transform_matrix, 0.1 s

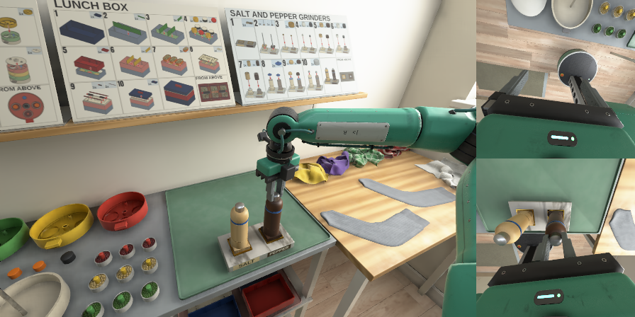R 502 -293 198, 0 0 -100, 19 -98 0, 25. L 335 383 336, 0 0 -100, 0 -100 0, 110. Base. Head -22 30. Camera 137 -33 568, 80 -32 -50, -37 -93 0
right matrix: 0.981 0.193 -0.005 0.502 0.193 -0.981 -0.001 -0.293 -0.005 0.000 -1.000 0.198; gripper: 0.025
left matrix: 1.000 0.001 -0.003 0.335 0.001 -1.000 -0.002 0.383 -0.003 0.002 -1.000 0.336; gripper: 0.110
base: 0.000 0.000 0.000
head: -0.382 0.524

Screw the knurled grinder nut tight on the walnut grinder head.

right matrix: 0.940 -0.340 -0.006 0.501 -0.340 -0.940 0.001 -0.294 -0.006 0.001 -1.000 0.197; gripper: 0.000
left matrix: 1.000 0.001 -0.003 0.335 0.001 -1.000 -0.001 0.383 -0.003 0.001 -1.000 0.336
head: -0.382 0.525
